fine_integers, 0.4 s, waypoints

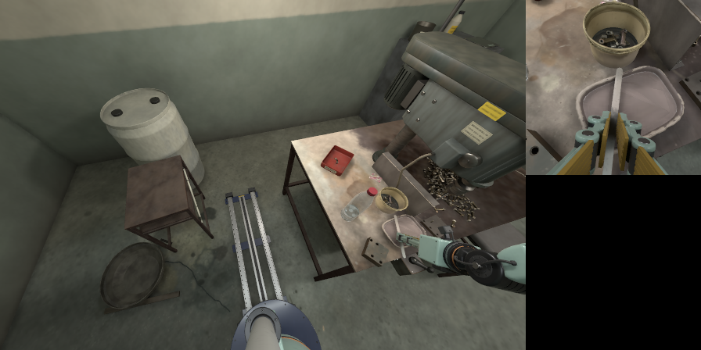R 644 328 53, 21 42 -88, 90 -44 0, 11. Base. Camera -3 279 840, 14 55 -83, 97 -24 0
64407,32842,5328,-23919,-14920,-6013,1115,0,0,0

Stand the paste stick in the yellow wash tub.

65380,26985,17145,-25166,-15795,-2957,47,-3,0,1
